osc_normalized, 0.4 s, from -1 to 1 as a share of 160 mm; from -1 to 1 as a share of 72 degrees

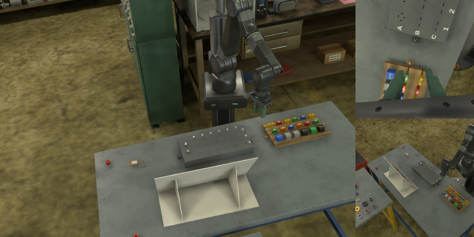R 501 146 171, 0 -1 -100, -84 -54 1, 39. Base. Camera 1976 -102 1406, -76 -8 -64, -2 100 -9

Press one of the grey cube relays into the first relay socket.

[0.119, 0.536, -0.183, 0.003, -0.002, -0.150, 0.29, 0.000, 0.000, 0.000]
